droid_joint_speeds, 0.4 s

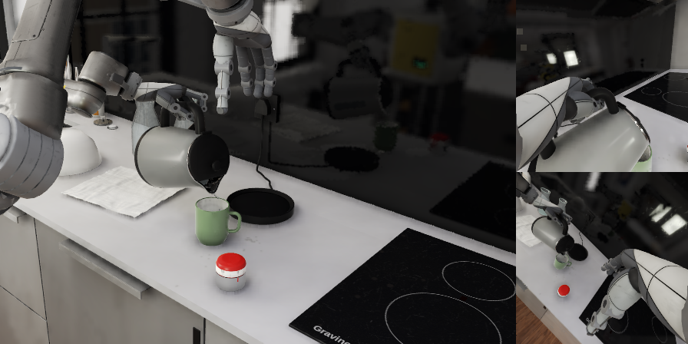R joints 142 15 92 114 -107 -96 -100, 333 -454 432, 0 0 -100, 100 0 0, 104, tips 9 -10 133, 25 112 135, 7 113 135, -11 113 131. L joints 84 34 -75 109 38 -39 90, 611 -195 253, -1 -58 -82, -79 51 -35, 0, tips 24 -80 122, 25 -85 105, 6 -53 81, -13 -50 75. Torso joints 741. Camera -430 -835 661, 84 37 -39, 42 -91 5

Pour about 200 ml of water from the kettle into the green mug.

[0.00, 0.00, 0.00, 0.00, 0.00, 0.00, 0.00, 0.00, 0.000, 0.000, 0.000, 0.000, 0.000, 0.000, 0.000, 0.000, 0.000, 0.000, 0.000, 0.000, 0.03, 0.00, -0.02, 0.00, 0.02, -0.02, -0.01, 1.00, 0.000, 0.000, 0.000, 0.000, 0.000, 0.000, 0.000, 0.000, 0.000, 0.000, 0.000, 0.000, 0.000]
